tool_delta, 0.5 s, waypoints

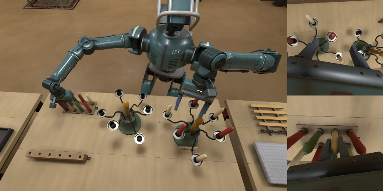R -477 758 434, 1 100 0, -98 0 -20, 19. L 182 463 240, -16 91 -39, -93 -1 37, 85. Base. Camera 846, 1 83 56, 100 -1 0

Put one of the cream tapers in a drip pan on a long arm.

R501498453500500500481 L500500501 B500500500
